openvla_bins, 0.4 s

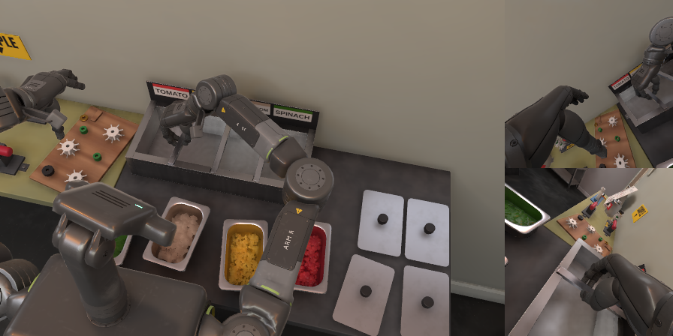R -190 -72 1218, -2 55 84, -98 -19 11, 10, tips 15 31 124, 24 57 125, 6 55 125, -10 43 56, -22 42 51. L -387 -124 993, 6 32 95, -22 93 -30, 96, tips 15 12 123, 21 -106 124, 4 -106 125, -13 -107 122, -28 -104 102. Base. Camera 1077, 1 -55 -84

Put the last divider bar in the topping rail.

124 127 129 128 128 128 0 128 128 128 128 128 128 128 128 128 128 128 128 128 128 128 128 128 128 128 128 128 255 128 128 128 128 128 128 128 128 128 128 128 128 128 128 128 128 128 128
